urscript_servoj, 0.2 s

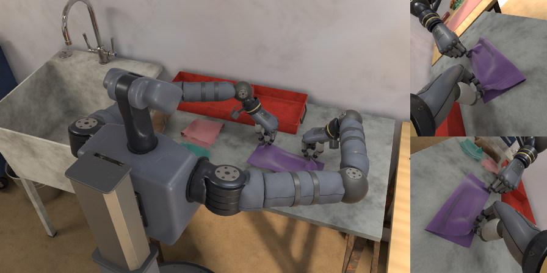R joints 76 58 -83 75 120 -74 -80, 543 -322 29, 0 -1 -100, 1 100 -1, 0, tips 17 41 123, 21 54 125, 7 45 63, -10 43 56, -22 42 51. L joints 78 2 -86 64 99 -57 -35, 543 -148 28, 0 1 -100, 1 100 1, 0, tips 16 -40 123, 17 -55 124, 7 -45 63, -10 -43 56, -22 -42 51. Torso joints 606. Base. Camera -539 -555 1141, 62 38 -68, 48 -88 -6
servoj([1.3292, 1.0136, -1.4500, 1.3084, 2.0991, -1.2986, -1.3926]) # right
rq_move(255) # right
set_thumb([0.017, 0.041, 0.123]) # right
set_index([0.021, 0.054, 0.125]) # right
set_middle([0.007, 0.045, 0.063]) # right
set_ring([-0.010, 0.043, 0.056]) # right
set_little([-0.022, 0.042, 0.051]) # right
servoj([1.3677, 0.0390, -1.5057, 1.1152, 1.7207, -0.9877, -0.6190]) # left
rq_move(255) # left
set_thumb([0.016, -0.040, 0.123]) # left
set_index([0.017, -0.055, 0.124]) # left
set_middle([0.007, -0.045, 0.063]) # left
set_ring([-0.010, -0.043, 0.056]) # left
set_little([-0.022, -0.042, 0.051]) # left
set_torso([0.606])
set_base([0.000, 0.000, 0.0000])

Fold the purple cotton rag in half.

servoj([1.3285, 1.0135, -1.4500, 1.3083, 2.0977, -1.2974, -1.3923]) # right
set_thumb([0.017, 0.056, 0.117]) # right
set_index([0.019, 0.039, 0.117]) # right
set_ring([-0.011, 0.042, 0.056]) # right
servoj([1.3679, 0.0376, -1.5055, 1.1126, 1.7203, -0.9875, -0.6212]) # left
set_thumb([0.017, -0.054, 0.117]) # left
set_index([0.019, -0.041, 0.118]) # left
set_ring([-0.010, -0.042, 0.056]) # left
set_little([-0.021, -0.042, 0.051]) # left
